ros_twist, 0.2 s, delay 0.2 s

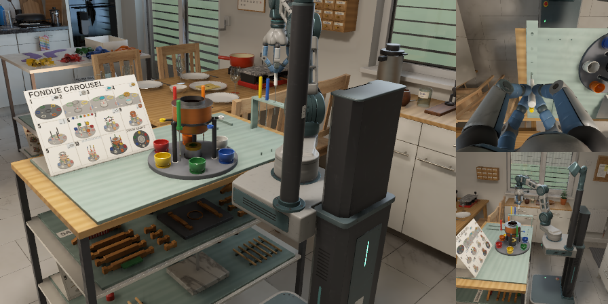R 458 -307 298, 0 0 -100, 70 71 0, 7, tips 0 -14 156, 13 0 157, 0 12 157, -13 0 157. Base. Camera -762 990 673, 70 -60 -39, -65 -76 1

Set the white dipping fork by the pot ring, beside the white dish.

twist: {linear: {x: 0.001, y: 0.010, z: 0.025}, angular: {x: 0.00, y: 0.00, z: 0.00}}
gripper: {position: 0.000}
thumb: {thumb_x: 0.000, thumb_y: 0.000, thumb_z: 0.000}
index: {index_x: 0.000, index_y: 0.000, index_z: 0.000}
middle: {middle_x: 0.000, middle_y: 0.000, middle_z: 0.000}
ring: {ring_x: 0.000, ring_y: 0.000, ring_z: 0.000}
cmd_vel: {linear: {x: 0.000, y: 0.000}, angular: {z: 0.00}}
